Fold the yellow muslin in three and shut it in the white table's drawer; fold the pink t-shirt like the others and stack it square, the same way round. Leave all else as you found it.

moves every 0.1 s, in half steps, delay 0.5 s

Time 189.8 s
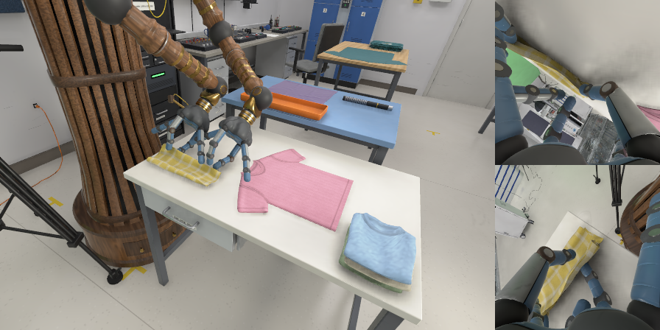C534 R437623447449564443542577548017t500482679i645500658m500518679r355500659e408511441 L476624428446564445545577546017t500518679i646500657m500482679r354500657e469541554

hold
R501498504 L501496504e510494499
R503496508 L503496506
R504496512502500498500 L504496512502500498500
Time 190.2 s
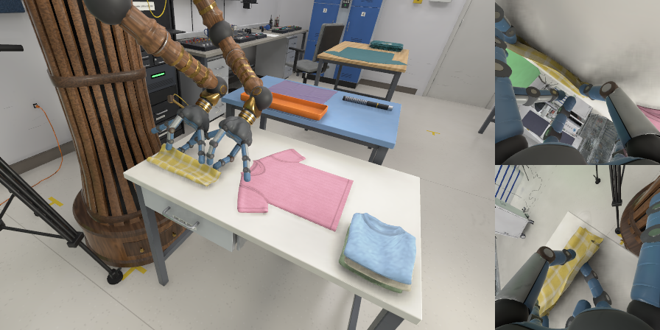C534 R437623447449564443543577548016t500482679i645500658m500518679r354500658e408511441 L476624428446564445545577546017t500518679i646500657m500482679r354500657e469541554

R506494513 L504494514
R508492515502500498500 L508490515502500498500
R508490517503500495500 L510490515504500497500
R506488515507500493500 L510488513507500493500
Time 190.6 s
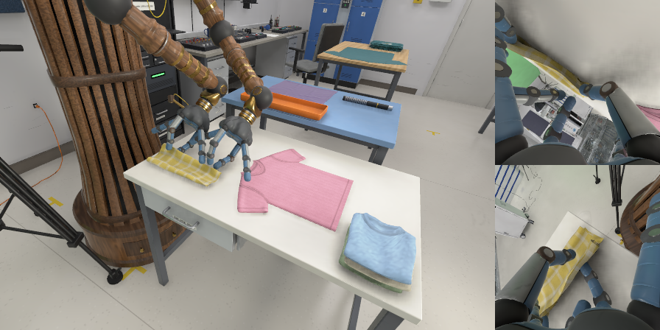C534 R437623448449564443542577548016t500482679i645500658m500518679r354500658e408511441 L477623429447564445545576546017t500518679i646500657m500482679r354500657e470540554

R504486512511502490500 L507486509509500491500
R501484510515502488500 L505484507513500488500
R499484510516502486500 L505482507516500486500
R497482510516502486500e492482441 L507480507516502484500
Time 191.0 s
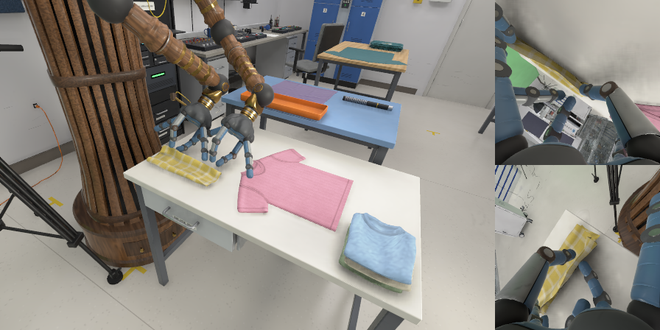C534 R439622451450566444544575549016t500482679i645500658m500518679r354500658e408510443 L478622432448566446546575547017t500518679i646500657m500482679r354500657e471540557

R495480511516504486500 L507480507516502484500
R496478513516504486500 L507478507514500484500
R493478511516504486500 L505476505514500484500
R491476509516502486500 L505476503516500484500
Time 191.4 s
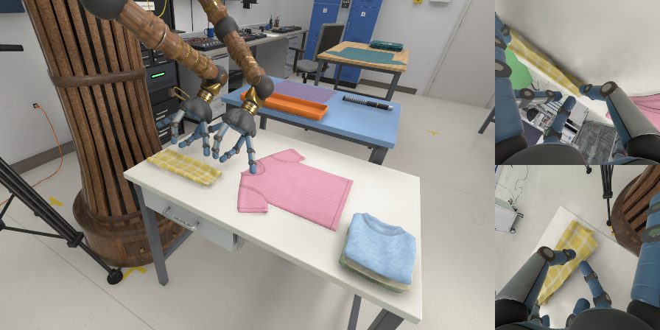C534 R440620454456575450550567555016t500482679i645500658m500518679r354500658e408508434 L481620434453574452552567553017t500518679i646500657m500482679r354500657e474537559

R491474509516502486500 L506474501516500486500
R489476508514502486500 L504476499515500488500e534476479
R489478506513502488500 L502478500513500488500
R491484505509502493500 L500482500509502491500
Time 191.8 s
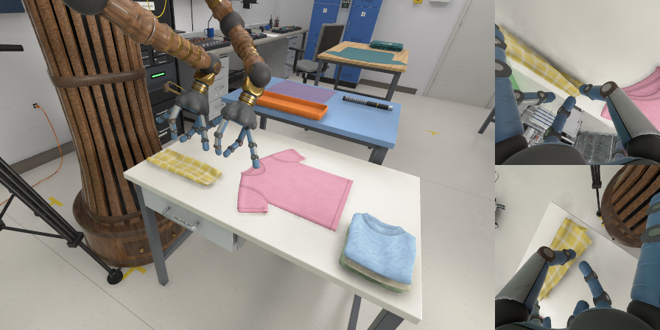C534 R440616457464585461558553562016t500482679i645500658m500518679r354500658e405504420 L483616436463585462559553560017t500518679i646500657m500482679r354500657e481532561

R494488503507502495500 L500486500507500493500
hold
R496498501
hold
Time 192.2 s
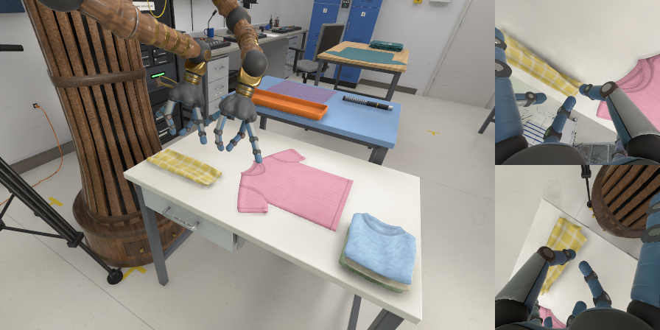C534 R439611459474592471564539566016t500482679i645500658m500518679r354500658e399502407 L485611436472592472564540566017t500518679i646500657m500482679r354500657e487527558

hold
hold
hold
hold
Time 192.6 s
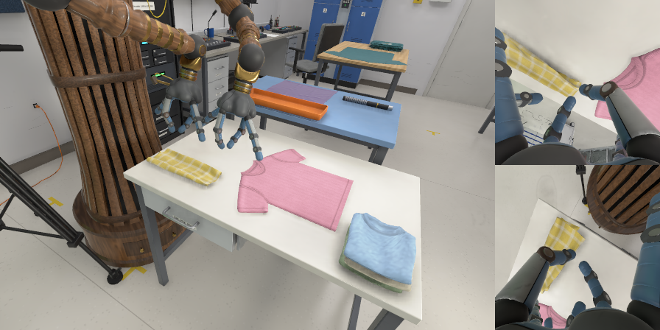C534 R438609460476594476566534567016t500482679i646500658m500518679r354500658e395502402 L485609436476594476565534568017t500518679i646500657m500482679r354500657e490525556

R498498500e506498497 L498496502e504504497
Re505500495 Le506508499
Re503506495 Le506512499
Re501508496 Le506512497
Re501510494 Le506514497
Re501512494 Le508516497
R498496500e503514494 Le508518499
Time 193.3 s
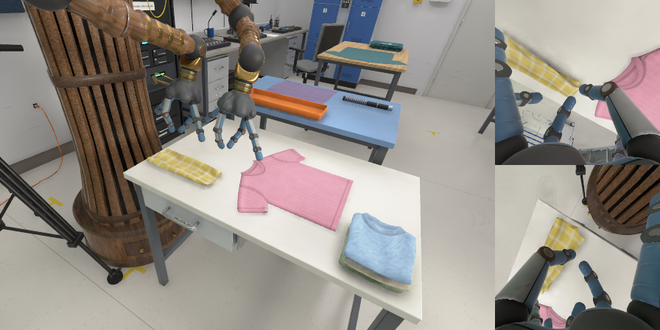C534 R438609460476594476566534567016t500482679i646500658m500518679r354500658e396502402 L485609436476594476565534567017t500518679i646500657m500482679r354500657e490526556

R498496500e503516494 Le510520499
Re503518494 Le510522499
Re503518494 Le510522497
Re503518494 Le510524497
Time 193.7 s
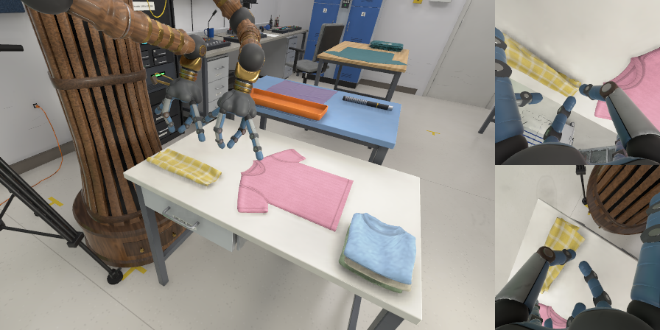C534 R438609460476594476566534567016t500482679i646500658m500518679r354500658e396503400 L486609436476594476565534568017t500518679i646500657m500482679r354500657e491528556

Re505520491 Le512526496
Re505522491 Le514528496
Re503522492 Le512528496
Re503522494 L498496498e512526496
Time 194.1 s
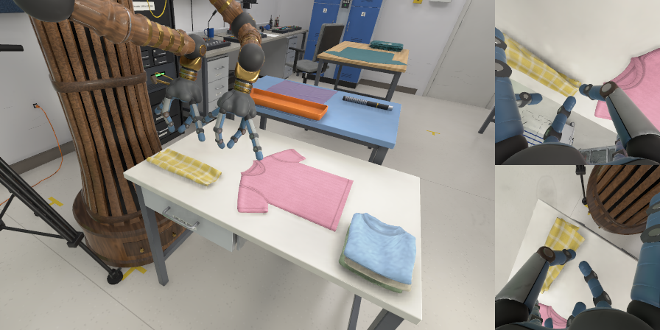C534 R438609460476594476566534567016t500482679i646500658m500518679r354500658e396507398 L486609437476594476565534568017t500518679i646500657m500482679r354500657e493533557

Re503522494 Le514526496
Re505522493 Le514528496
Re505522493 Le512528496
Re503522494 Le512526496
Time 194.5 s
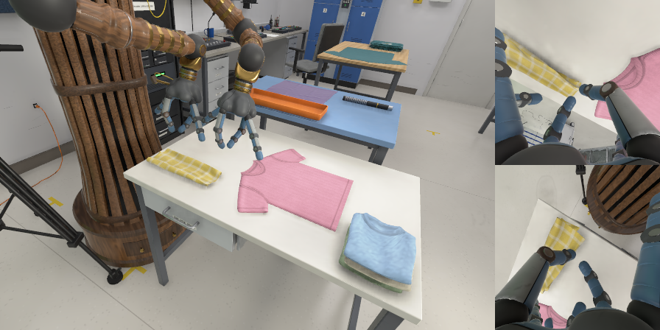C534 R438609460477594476566534567016t500482679i646500658m500518679r354500658e397511396 L486609437476594476565534568017t500518679i646500657m500482679r354500657e495539558

Re503522495 Le511526494
Re503522495 Le511526494
Re505522495 Le513524494
Re505522495 Le513526494
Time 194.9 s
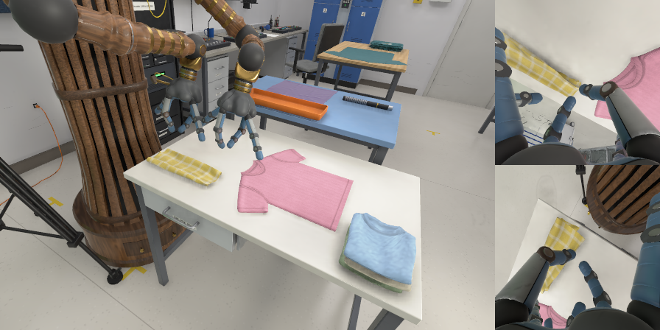C534 R438609460477594476566534567016t500482679i646500658m500518679r354500658e398516394 L486609436476594476565534568017t500518679i646500657m500482679r354500657e498545558

Re505522495 Le513526494
Re503522495 Le513526494
Re503522495 Le511526494
Re503522495 Le511524492
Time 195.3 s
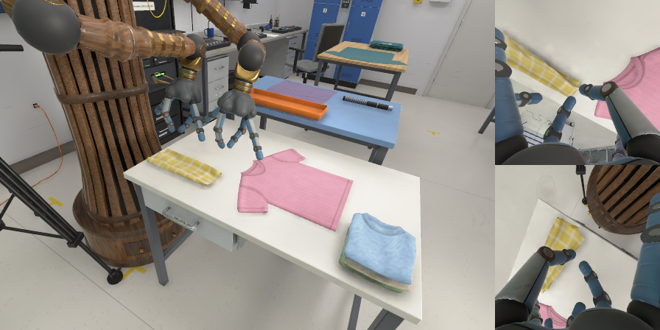C534 R438609460477594476566534567016t500482679i646500658m500518679r354500658e398521392 L486609436476594476565534568017t500518679i646500657m500482679r354500657e500550557

Re504520497 Le513522492
Re504520497 Le513524492
Re504522497 L498500500e513524492
Re504522497 Le513524492
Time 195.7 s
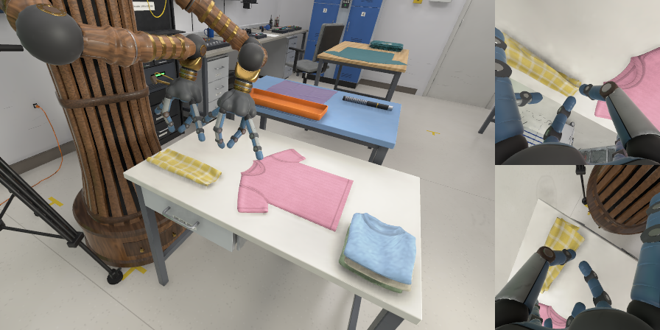C534 R438609460477594476566534567016t500482679i646500658m500518679r354500658e399526391 L486609436476594476565534568017t500518679i646500657m500482679r354500657e503556557

R498500500e504522497 Le513524492
Re504522497 Le513524492
Re504518497 Le511522492
Re504516499 Le509518493
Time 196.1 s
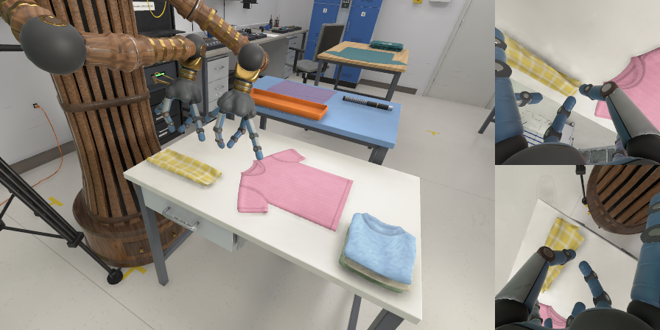C534 R438609460476594476566534567016t500482679i646500658m500518679r354500658e400531390 L486609436476594476565534568017t500518679i646500657m500482679r354500657e506561556

Re504514499 Le507514493
Re502512500 L498500500e507512495
Re502512500 Le505512495
Re502510500 Le505510495
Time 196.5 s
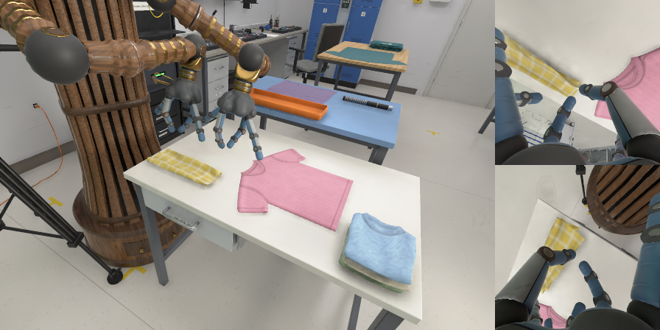C534 R438609460477594476566534567016t500482679i646500658m500518679r354500658e400535389 L486609437476594476565534568017t500518679i646500657m500482679r354500657e508567555

R498500500
Re502506500 Le503508495
hold
hold
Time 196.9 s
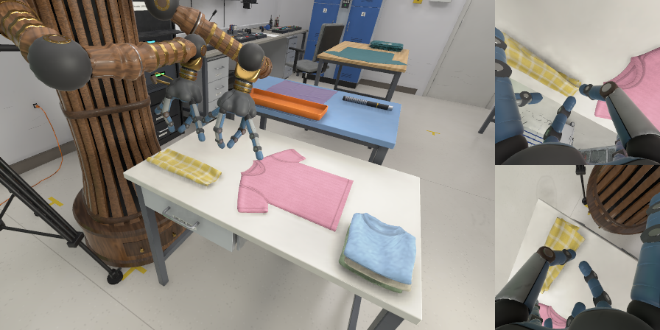C534 R438609460476594476566534567016t500482679i646500658m500518679r354500658e401538388 L486609436476594476565534568017t500518679i646500657m500482679r354500657e510570554

R498500500
hold
hold
hold
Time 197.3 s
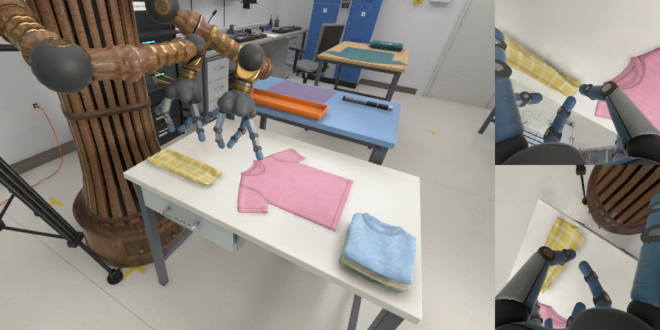C534 R438609460476594476566534567016t500482679i646500658m500518679r354500658e401540388 L486609436476594476565534567017t500518679i646500657m500482679r354500657e511571553

R495498495502500498500t500495500m500505500e495494493
R490496485503500495500e485480478
R486494472507498493500e471464462
R482492458509498493500t500499500e457452449
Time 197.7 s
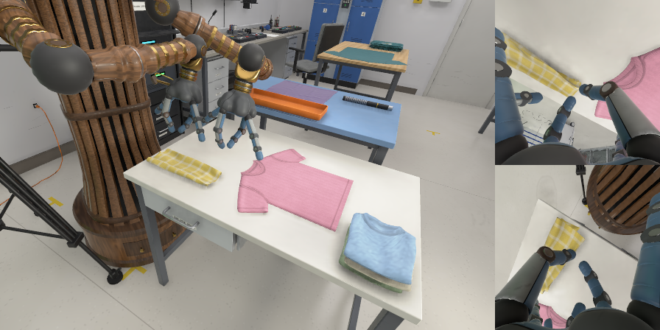C534 R438609460476594476566534567016t500482679i646500658m500518679r354500658e401540388 L486609436476594476565534567017t500518679i646500657m500482679r354500657e511572553

R476492445513498490500e435450434
R473492437516498486500e411470425
R472492427518498483500
R471492421518498483500
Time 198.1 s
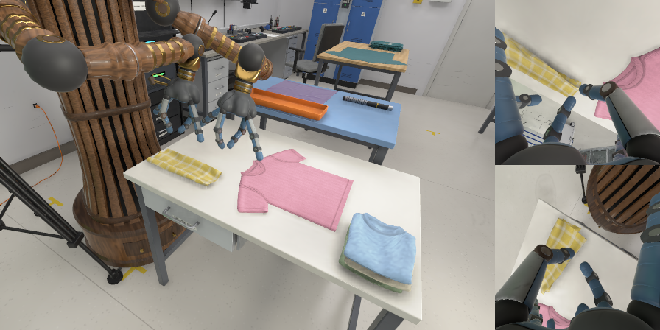C534 R437609458478595477566531568024t500477679i646500658m500522679r354500658e400538386 L486609436476594476565534567017t500518679i646500657m500482679r354500657e512572553

R473494419520498483500
R475496421520496483500
R477496422520496481500e357544461
R482496424520498481500e359548473
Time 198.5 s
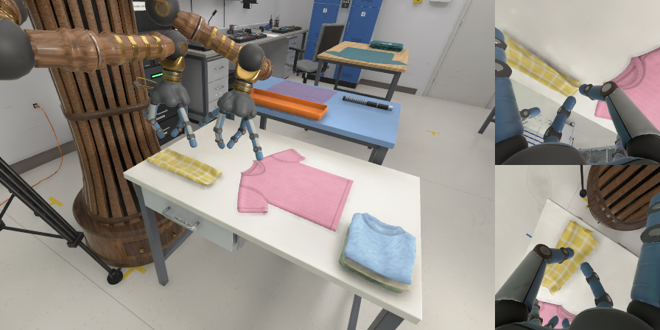C534 R433607445488598487567518572026t500477679i646500658m500523679r354500658e386528372 L486609436476594476565534567017t500518679i646500657m500482679r354500657e511572553

R484498426520498481500
R486500427520496481500
R489502431520496481500
R491502433520498483500
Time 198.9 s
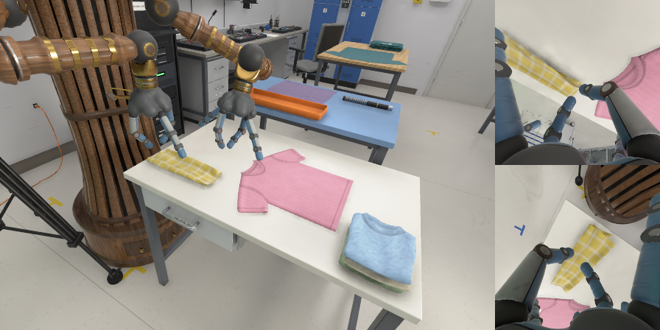C534 R428606428501600502566498575026t500477679i646500658m500523679r354500658e356532357 L486609436476594476565534567017t500518679i646500657m500482679r354500657e511572553

R493504432522496483500
R496510430524494481500
R500520427524496481500
R504528429524496483500e463552525
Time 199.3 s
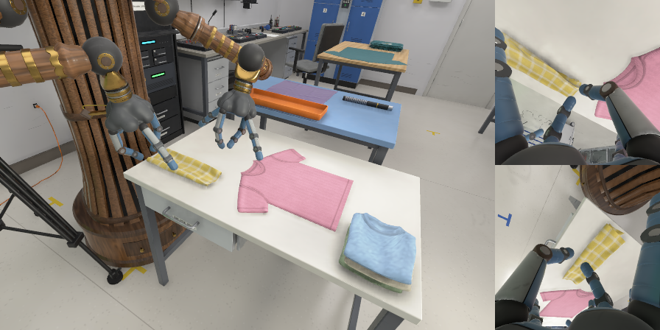C534 R426606412515597518562477575026t500477679i646500658m500523679r354500658e326542352 L486609436476594476565534567017t500518679i646500657m500482679r354500657e511572553

R507534430524494483500e481550523
R511538434522494483500
R514540442522494481500
R516542451522494481500
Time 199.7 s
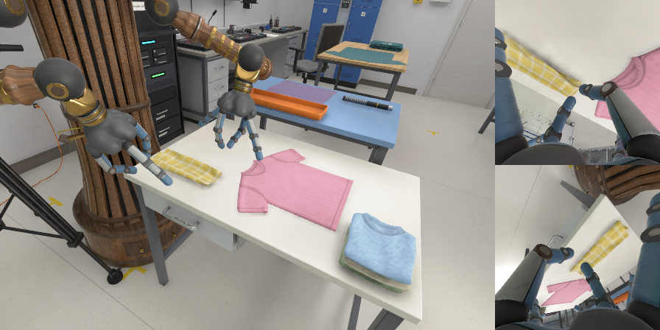C534 R426607396526590536555456571026t500477679i646500658m500523679r354500658e306553356 L486609436476594476565534567017t500518679i646500657m500482679r354500657e511572553

R519544463524496483500
R523546475524496485500
R524550483524496485500e545542520
R525552489524498485500
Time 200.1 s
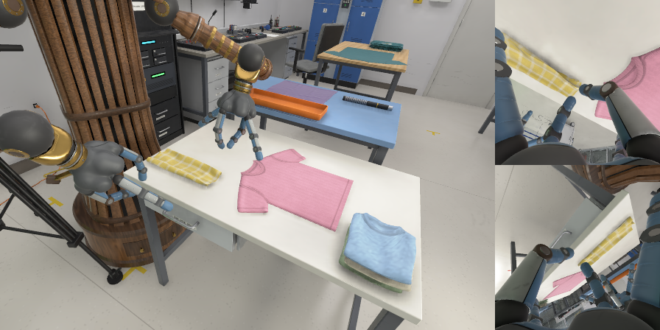C534 R428615382535577553544436563026t500477679i646500658m500523679r354500658e300565361 L486609436476594476565534568017t500518679i646500657m500482679r354500657e511572553

R525554493522498485500
R524558497522498485500
R522556501520498487500
R523552505518498487500e567520519
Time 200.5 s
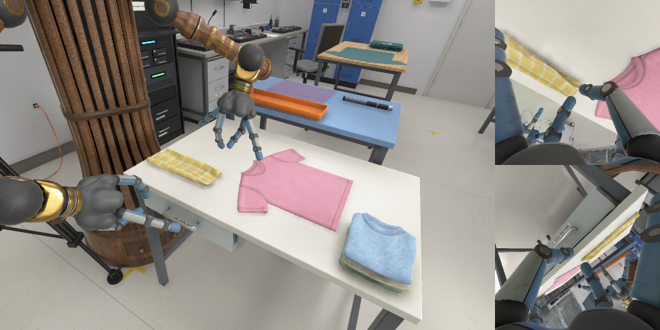C534 R433625374542560568532420551026t500477679i646500658m500523679r354500658e307577367 L486609436476594476566534568017t500518679i646500657m500482679r354500657e511572553

R519544507515500490500e563512516
R515536508513500492500e556508515
R511526509507500495500
R507516505504500497500
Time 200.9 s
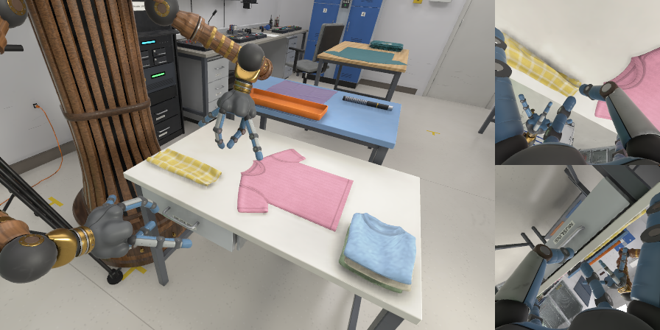C534 R439637373546541579521409535026t500477679i646500658m500523679r354500658e319586372 L486609436476594476566534568017t500518679i646500657m500482679r354500657e511572553

hold
hold
hold
R501502504
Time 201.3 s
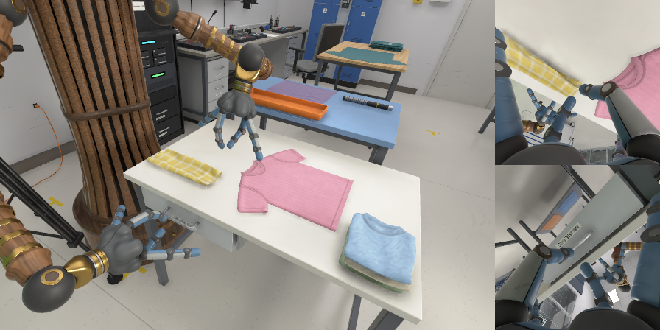C534 R443646374547527584513404524026t500477679i646500658m500523679r354500658e332590376 L486609436476594476565534567017t500518679i646500657m500482679r354500657e511572553

R503504508
R506506511
R508508515
R509510519
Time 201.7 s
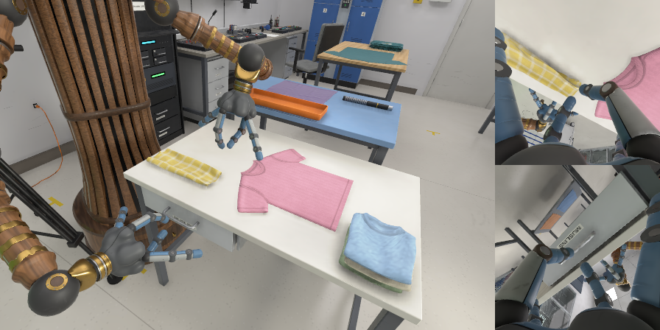C534 R444647375548526584513403523026t500477679i646500658m500523679r354500658e335591377 L486609436476594476566534567017t500518679i646500657m500482679r354500657e511572553

R509508519
R511506519
R511506519
R511504521
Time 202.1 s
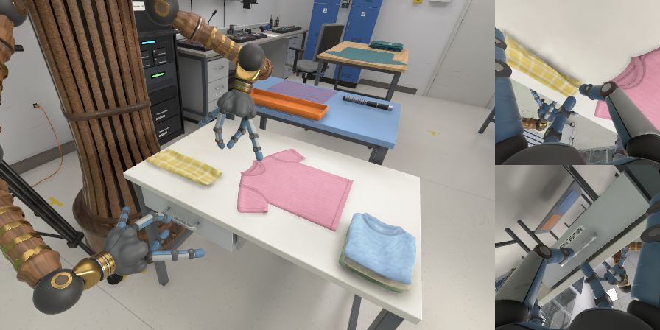C534 R445649376547526584513403523026t500477679i646500658m500523679r354500658e336591378 L486609436476594476565534567017t500518679i646500657m500482679r354500657e511572553

R511502521
R509502521
R509502519
R506500513
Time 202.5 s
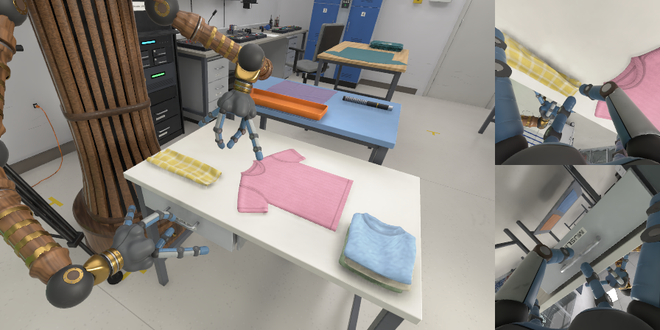C534 R448651380547526584513403523026t500477679i646500658m500523679r354500658e337593380 L486609436476594476565534567017t500518679i646500657m500482679r354500657e511572553

R503498508e510494497
R501498504
hold
hold
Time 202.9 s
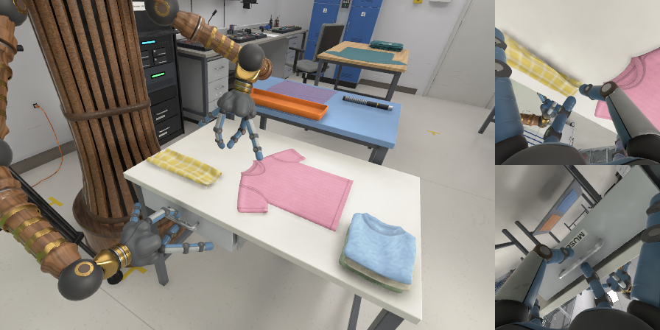C534 R451652385547526584513403523026t500477679i646500658m500523679r354500658e338595381 L486609436476594476565534567017t500518679i646500657m500482679r354500657e511572553

hold
Rt500506500m500495500
hold
Rt500506500m500494500
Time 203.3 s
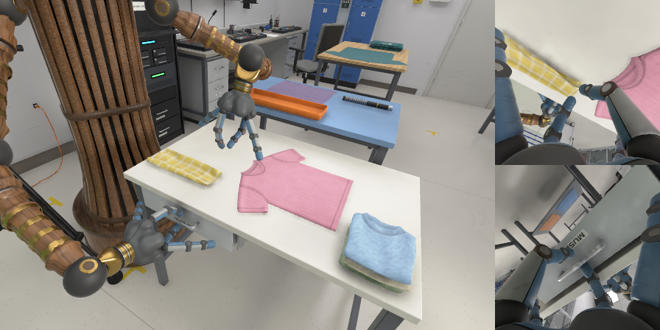C534 R452652386547526584513403523026t500477679i646500658m500523679r354500658e338594381 L486609436476594476565534567017t500518679i646500657m500482679r354500657e511572553

Rt500506500m500494500
Rt500506500m500494500
Rt500506499m500494499
Rt500506499m500494499
Rt500505500m500494500
Rt500501500m500499499
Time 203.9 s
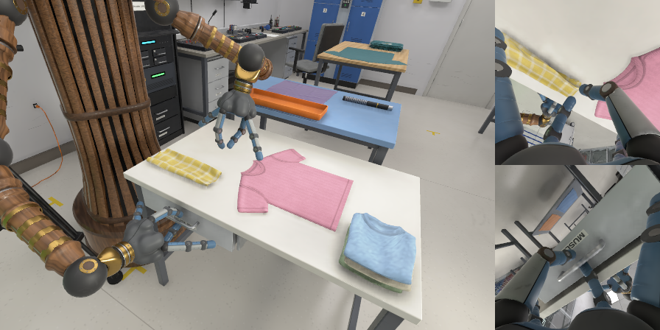C534 R452652386548526584513403523016t500483679i646500658m500518679r354500658e338594381 L486609436476594476565534567017t500518679i646500657m500482679r354500657e511572553

Rt500506496i498500502m500489493r502500502
Rt500515488i495500505m500476482r508500506
Rt500523483i493500506m500466473
Rt500520485i492500506m500470476r508500506
